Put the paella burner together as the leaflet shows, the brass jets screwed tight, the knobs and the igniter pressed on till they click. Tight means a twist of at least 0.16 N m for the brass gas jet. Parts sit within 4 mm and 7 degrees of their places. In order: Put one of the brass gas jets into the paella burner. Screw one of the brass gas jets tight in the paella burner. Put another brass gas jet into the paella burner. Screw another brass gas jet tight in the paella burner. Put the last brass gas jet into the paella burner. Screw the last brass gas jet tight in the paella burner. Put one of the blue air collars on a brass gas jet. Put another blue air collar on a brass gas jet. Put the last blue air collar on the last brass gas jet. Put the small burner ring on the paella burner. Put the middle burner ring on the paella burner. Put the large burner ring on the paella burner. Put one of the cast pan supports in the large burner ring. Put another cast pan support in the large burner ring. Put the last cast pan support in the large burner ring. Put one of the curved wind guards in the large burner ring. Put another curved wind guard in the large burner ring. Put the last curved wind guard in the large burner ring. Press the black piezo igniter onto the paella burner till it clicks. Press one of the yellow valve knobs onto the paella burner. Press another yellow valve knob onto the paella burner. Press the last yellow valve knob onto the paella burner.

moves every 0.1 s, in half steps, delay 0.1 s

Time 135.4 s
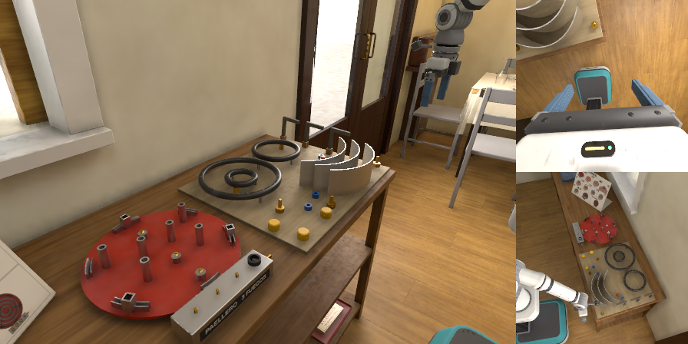C528 R632567495500600500573500568110e659446431

hold
B500500502
B500500508
B500500517
B500500528
R499500498 B500500539
B500501550
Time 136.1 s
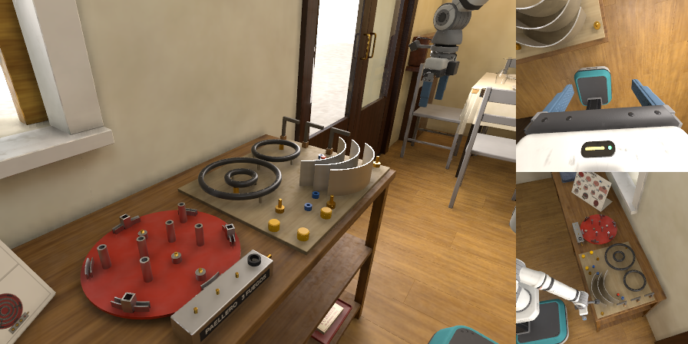C528 R630566494500600500572500570110e659446430

R497500499 B500501561
B501502571
B501502580
R499500498 B501503589
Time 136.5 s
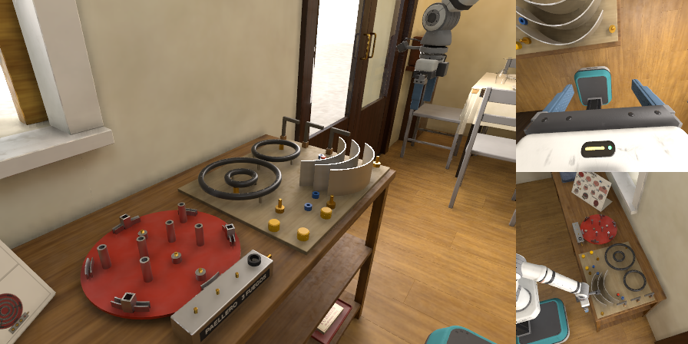C528 R618566487500600500564500577110e654446427

B500504598
B500505604
R500500500 B501507609
R497500499500498500500 B501508612
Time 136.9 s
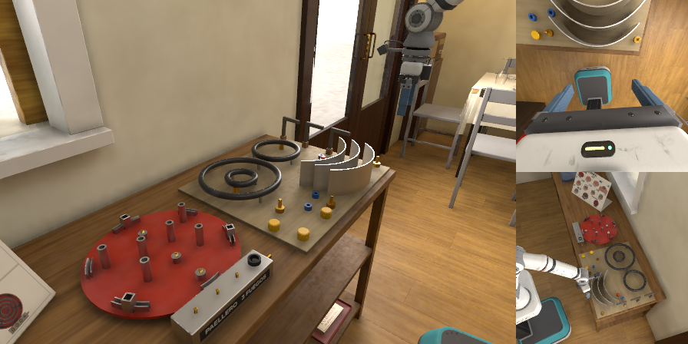C528 R600566473500600500548500588110e647446422

B500508617
B500510622
R502500499 B501513622
B500514621
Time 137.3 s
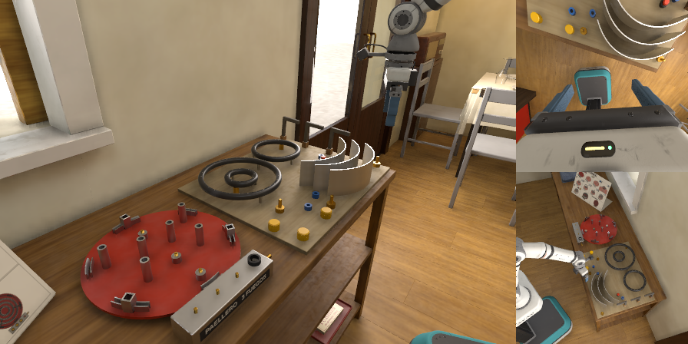C528 R582566452499600500525500597110e639446413

B499513626
B503518620
B506521608
B503516599
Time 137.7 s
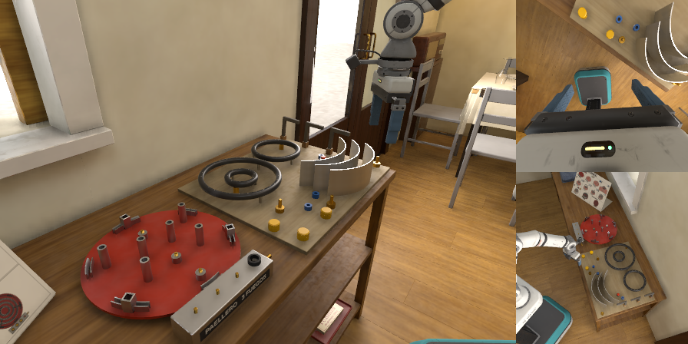C528 R568566422499600500498500600110e633446399

B503518596
B507525575
B504522564
R500500509 B501519561
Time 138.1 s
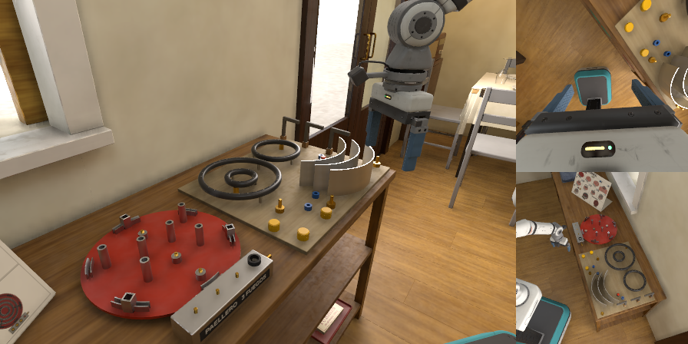C528 R560566389499600500472500596110e630446386

R506494517498502501500 B501523556
B500525551
B498524553
R504498509 B499526546
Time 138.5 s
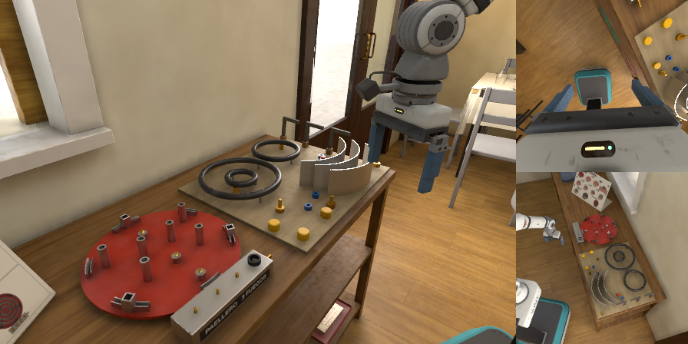C528 R559567373500600500460500592110e629446379

R501500502 B501528529
B499527522
B498528513
B499529505
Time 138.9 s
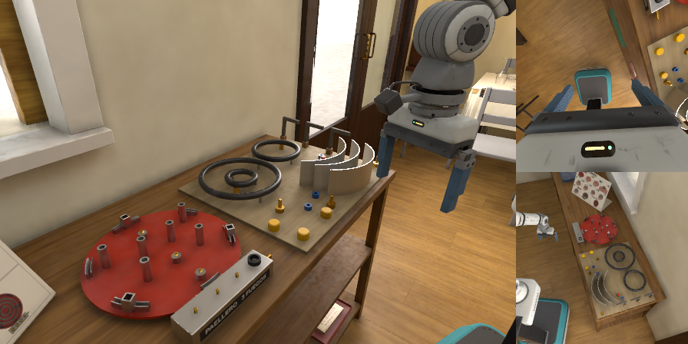C528 R560567361500600500451500587110e629446374

B505529503
R499500498 B514529498
B523528488
R496502502 B531527484
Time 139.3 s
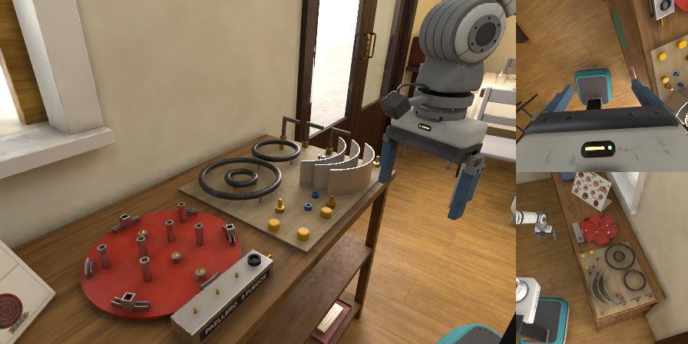C528 R559566355499600500448500585110e626446370

B537526483
B541525482
B544525481
B546524481
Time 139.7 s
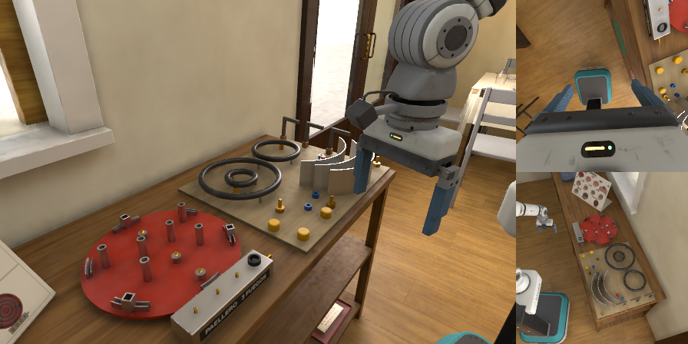C528 R545567347500600500447500585110e613446362

B545523481
R500500500 B543523481
B538522481
B532522481
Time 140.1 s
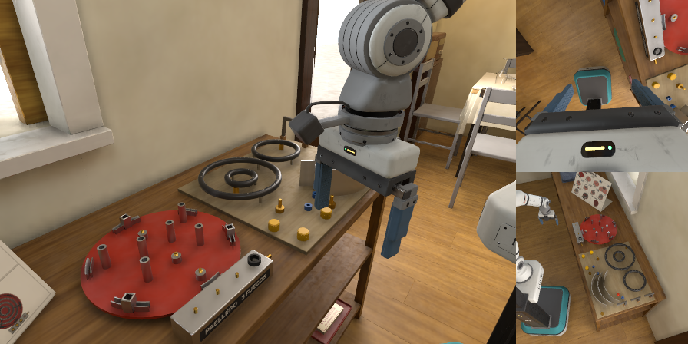C528 R528567337500600500447500585110e596446351

B525522481
B517521481
hold
B501521477
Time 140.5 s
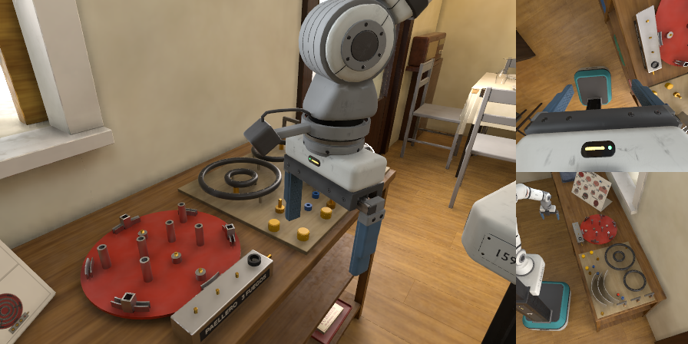C528 R518567330500600500447500585110e586446345

B500521476
B501520470
R498502501 B502520458
B504519446
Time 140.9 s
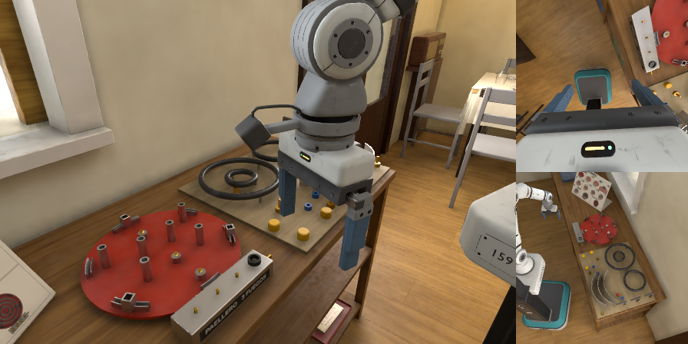C528 R516567333500600500450500587110e585446346

B506518434
R498500501 B508518419
B510517405
R499498503500502500500 B511515392
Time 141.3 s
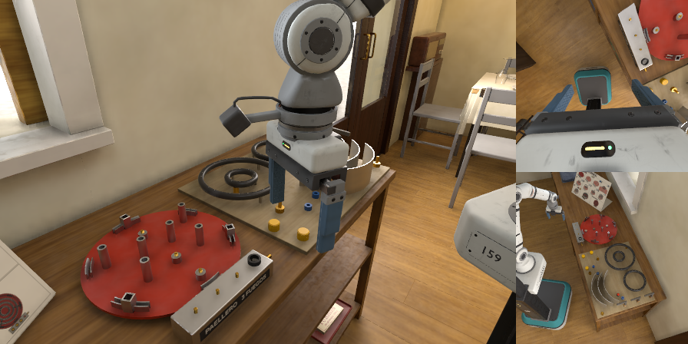C528 R512567342500600500458500591110e581446349

R499500503 B512514380
B513512370
B515510364
B517507357
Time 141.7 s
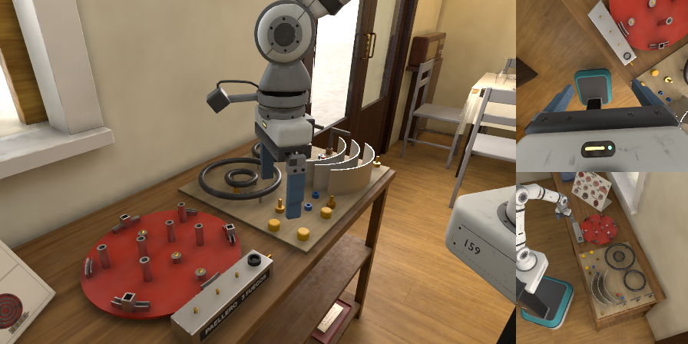C528 R507567361500600500475500597110e576446356

R497502504 B518506352
B519504349
B519501352
B519499356
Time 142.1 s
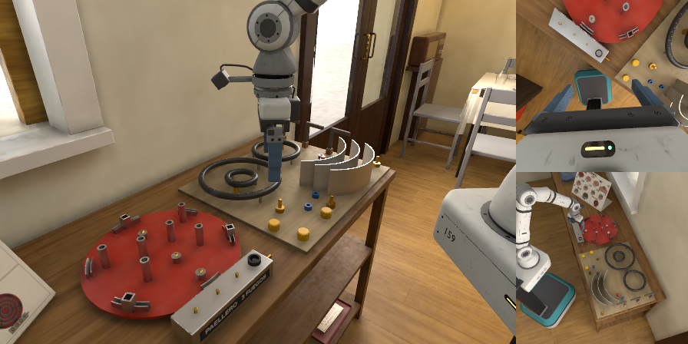C528 R505566389500600500499500600110e571446367

R500500500 B518498360
B519494372
B520490385
B517492393
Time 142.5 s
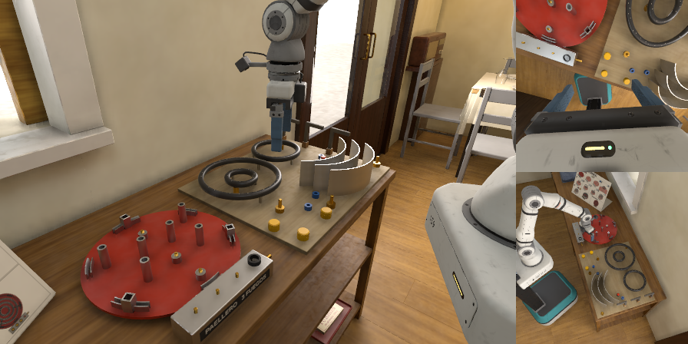C528 R513566419500600501527500596110e569446380

R502498495 B515491401
B515486424
R496504506 B513484443
B508486455
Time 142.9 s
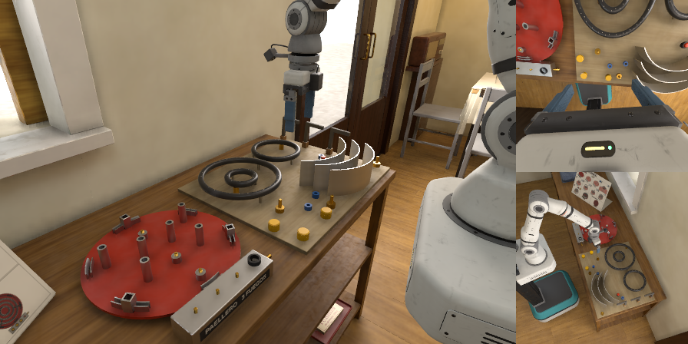C528 R525566445500600500550500587110e570446392

R501494488 B507484466
B505481482
R498504505500498500500 B501482489
B499482493
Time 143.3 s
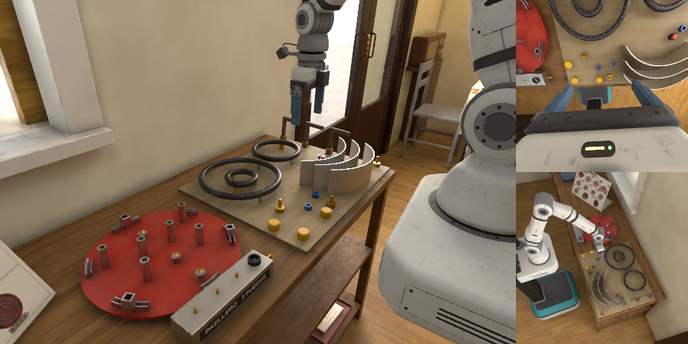C528 R531567456500600500559500581110e570446398

R502496495
hold
hold
R501498497
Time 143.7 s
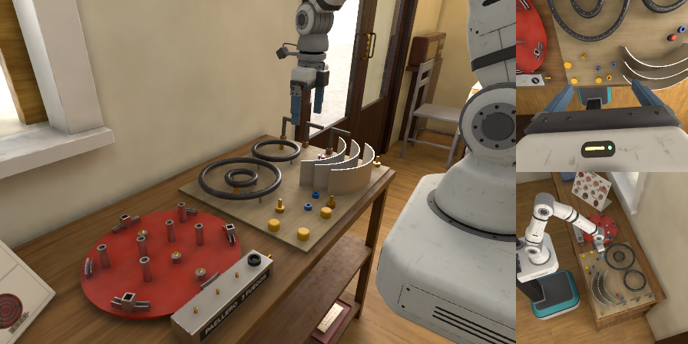C528 R531567456500600500558500581110e570446398

hold
hold
hold
hold
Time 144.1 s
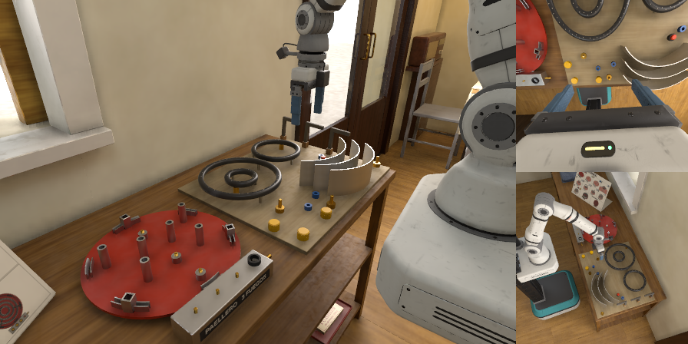C528 R531567455500600501559500581110e570446398

R496514495500486500460 B500500500
R487534491500470500460
R478562486500448500460
R473580480500430500460
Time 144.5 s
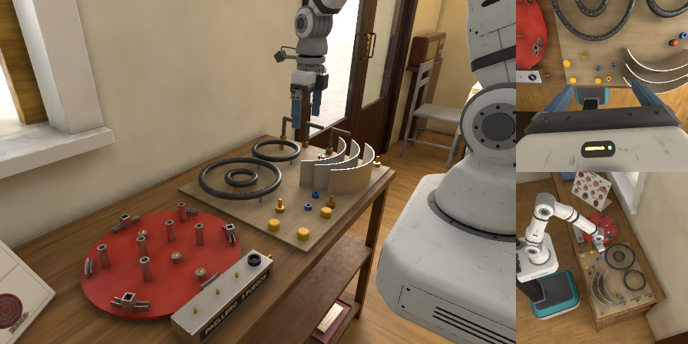C528 R530570454500600501550500586109e569447399

R467594474500416500460
R463602474500408500460
R460604473500406500460
R463604474500408500467
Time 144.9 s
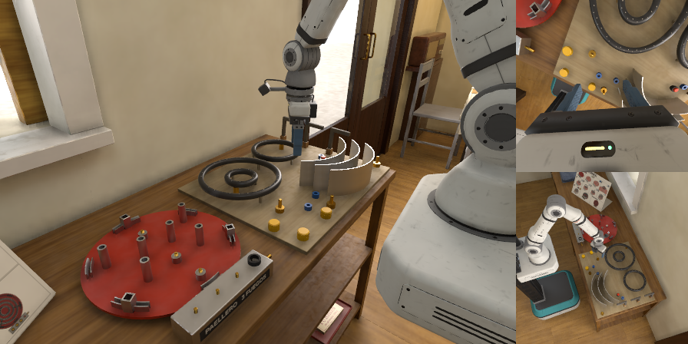C528 R523589450500600500495500600073e558455407

R465596475500414500500
R470586479498424501500
R480568485498450501500
R492552493501474502500
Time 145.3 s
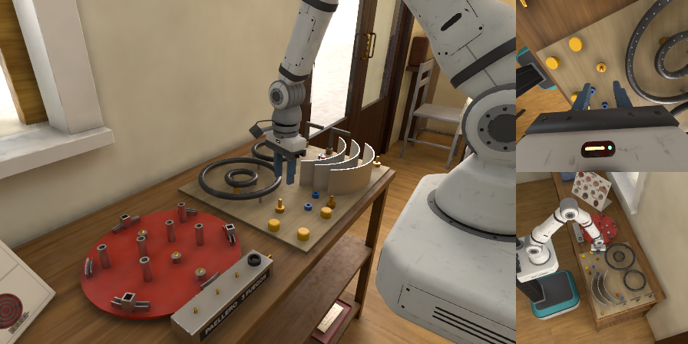C528 R516609445501600500438500579040e544467415

R496530497501490502500
hold
hold
hold
